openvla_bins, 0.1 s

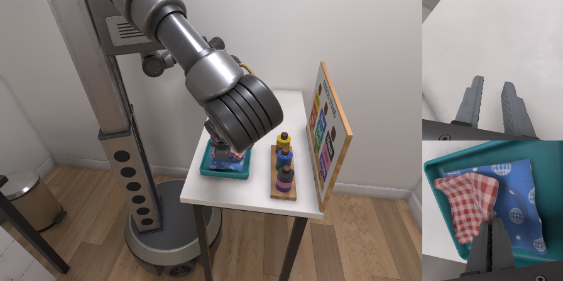R 55 43 911, 13 41 90, -14 91 -39, 2. L 141 -261 1185, 61 72 33, -77 63 5, 23. Base. Camera 1451, -6 -77 -63

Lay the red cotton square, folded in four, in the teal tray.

128 132 128 133 129 127 0 128 128 128 128 128 128 53 128 128 128
